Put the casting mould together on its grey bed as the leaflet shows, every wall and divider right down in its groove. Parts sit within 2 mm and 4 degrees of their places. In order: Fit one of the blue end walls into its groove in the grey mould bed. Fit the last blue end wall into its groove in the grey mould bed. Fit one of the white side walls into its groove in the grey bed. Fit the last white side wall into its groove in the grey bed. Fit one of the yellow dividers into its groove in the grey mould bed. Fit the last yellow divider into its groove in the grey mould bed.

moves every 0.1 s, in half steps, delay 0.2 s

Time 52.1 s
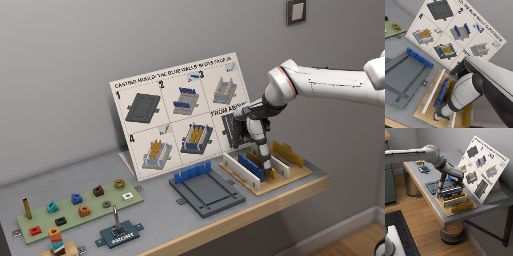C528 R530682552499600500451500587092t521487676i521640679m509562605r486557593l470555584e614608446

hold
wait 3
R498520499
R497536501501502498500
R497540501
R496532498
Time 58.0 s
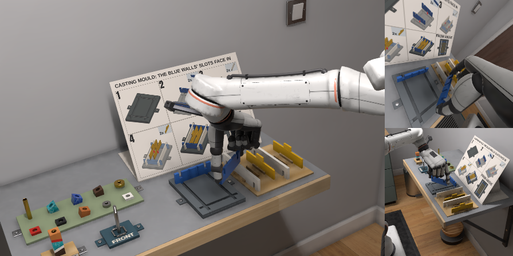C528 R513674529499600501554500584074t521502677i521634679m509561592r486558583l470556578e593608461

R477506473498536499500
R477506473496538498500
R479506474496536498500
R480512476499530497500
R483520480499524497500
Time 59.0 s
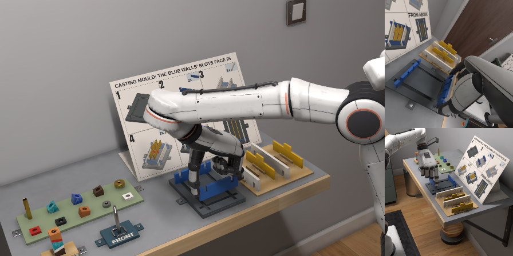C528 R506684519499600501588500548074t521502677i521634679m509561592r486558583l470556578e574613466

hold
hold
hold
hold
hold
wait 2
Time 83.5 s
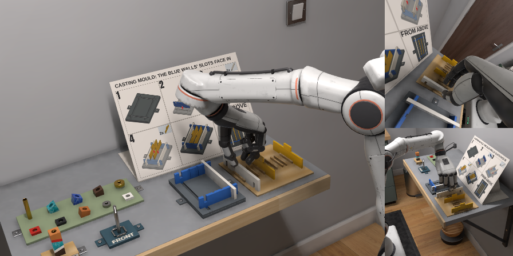C528 R523685548500600500587500549018t521547676i533586678m508586677r486557594l470555585e580612472

R496518498500502500500
hold
hold
hold
Rt500502500i500497499m500498500
Rt500504500i500494499m500496500
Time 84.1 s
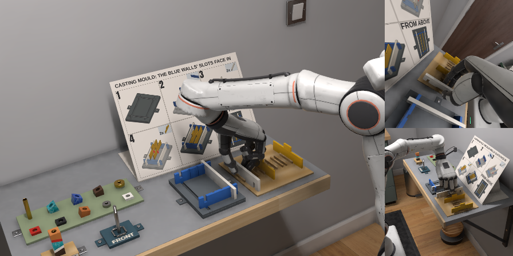C528 R523689548500600500588500548018t521547676i533586678m508586677r486557594l470555585e579612472

Rt500504500i500495500
Rt500504500i500497500m500496500
Rt500504500i500496500m500496500
Rt500504500i500496500m500496500
Rt500504500i500496500m500496500
Rt500505498i500498499m500499499
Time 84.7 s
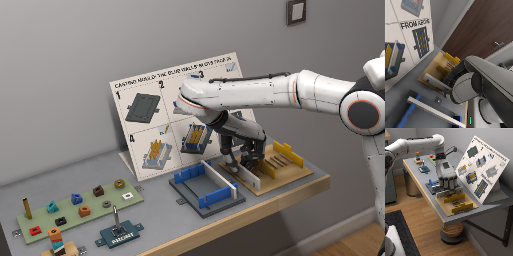C528 R523689548500600500588500548007t521552676i533580678m508581678r486557594l470555585e579612472

Rt502517494i498493497m500493497r500500497l500501497
Rt503529488i497487494m499488493r500500496l501501496
Rt504531487i497485494m499485493r500500496
Ri497484494r500500496l501501496
Rr500500496
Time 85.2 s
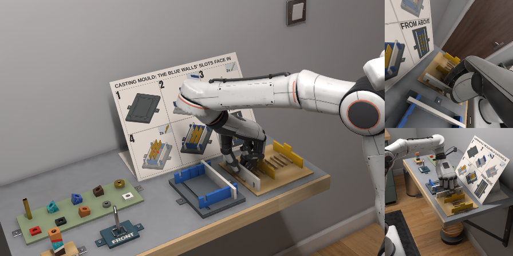C528 R523689548500600500588500548002t521555676i533578678m509579677r486557591l470556582e579612472

Rm499486493r500501496l501501497
Rr500501496l500501497
Rl502498502
Rl502498502
hold
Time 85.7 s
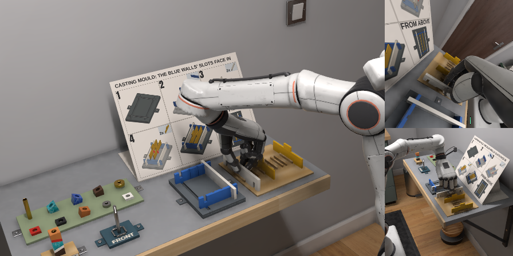C528 R523689548500600500588500548002t521555676i533578678m508579677r486558585l470558577e579612472

Rl502498502
hold
Rl502498502
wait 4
R498486499
R498470499
R496454498
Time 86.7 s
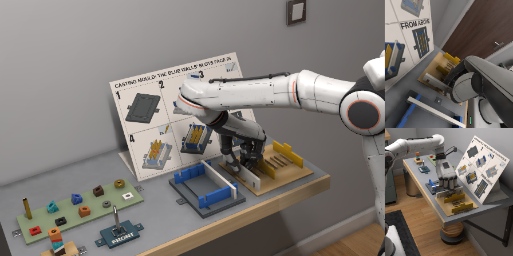C528 R523688548500600500588500548002t521555676i533578678m508578677r486558585l472553580e579612472

R492448494
R476456485501500498500
R456470477
R432488465502500496500
R415498455
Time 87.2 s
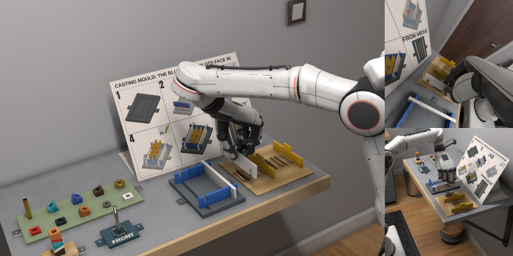C528 R518676546500600501588499548002t521555676i533578678m508578677r486558585l472553580e577612472

R406504449500500496500
R406504449
R415504455501498498500
R426506460
R447510471500500500500
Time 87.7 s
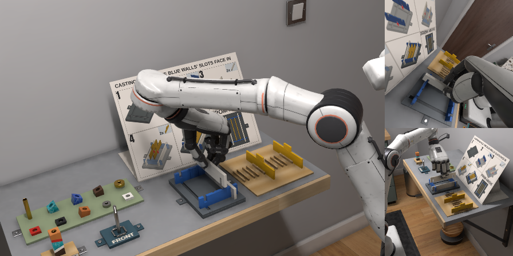C528 R496675533504600502587496548002t521555676i533578678m508578677r486558585l472553580e560621474

R466512483
R482506492
hold
hold
hold
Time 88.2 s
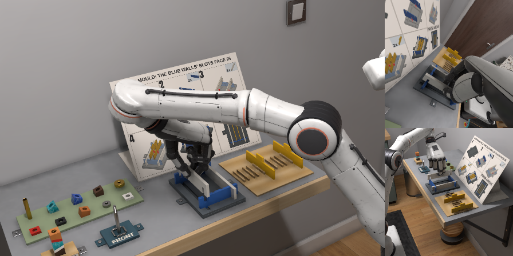C528 R488677529504600502587496548002t521555676i533578678m508578677r486558585l472553580e553625474

hold
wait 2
R494500498501500498500
R495500496503500499500
R495502496503500499500
R497502497
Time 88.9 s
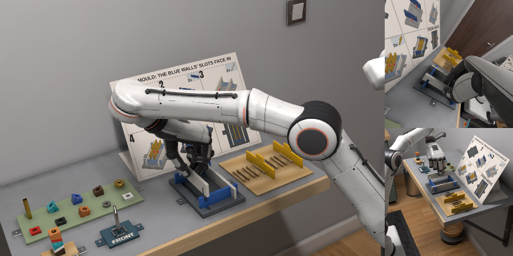C528 R488677529504600503587495548002t521555676i533578678m508578677r486558585l472553580e553625473

R496504498
R496504498
R496506498
R496506498
R496506498
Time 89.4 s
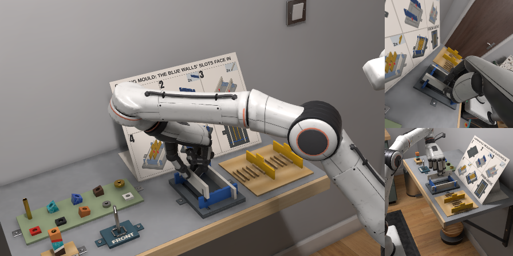C528 R488679529504600503587495548002t521555676i533578678m508578677r486558585l472553580e553625473

R496506498
R496508498
R498508499
R498508499
R496506498
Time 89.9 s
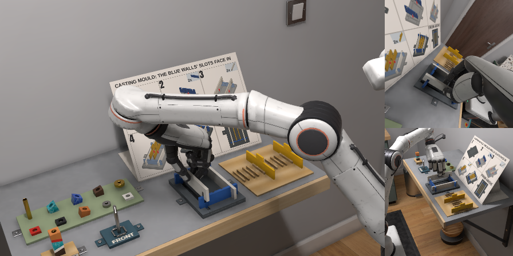C528 R488681529504600503587495548002t521555676i533578678m508578677r486558585l472553580e553625473

R496508498
R496508498
R496506498
R496504498
R498504499
